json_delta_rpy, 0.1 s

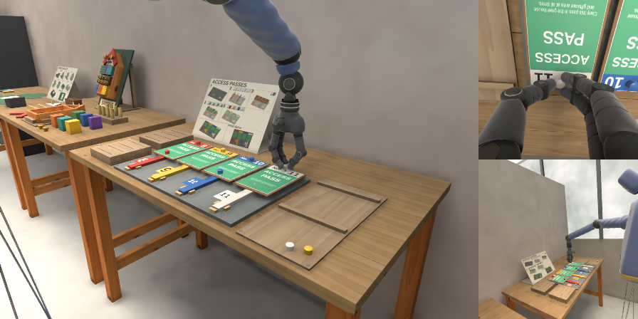R 922 -431 48, -1 0 -100, -8 100 0, 6, tips 0 -15 176, 15 14 178, -15 13 178. Base. Camera 112 -1089 444, 63 70 -35, 74 -67 -1

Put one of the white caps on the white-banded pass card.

{"arm": {"position": {"x": 0.0, "y": 0.0, "z": -2.5}, "grip": 0.00}}
